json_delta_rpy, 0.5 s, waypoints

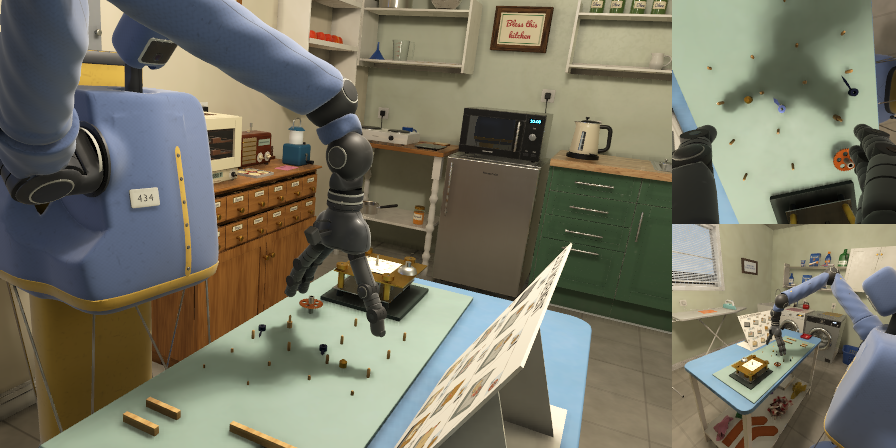R 670 -46 85, -1 -1 -100, -99 17 1, 152, tips 0 -99 173, 15 99 173, -15 99 173. Base. Camera 1141 -782 472, -53 81 -26, 82 57 8

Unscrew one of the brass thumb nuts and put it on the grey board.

{"arm": {"position": {"x": 0.4, "y": 35.0, "z": 20.5}, "rotation": {"roll": 0.1, "pitch": -0.1, "yaw": -22.7}, "grip": 0.92, "thumb": {"thumb_x": 0.0, "thumb_y": 11.4, "thumb_z": 3.7}, "index": {"index_x": 0.0, "index_y": -25.5, "index_z": 4.5}, "middle": {"middle_x": 0.0, "middle_y": -25.0, "middle_z": 4.5}}, "base": {"forward": -0.1, "left": 0.0, "turn_left": 0.0}}
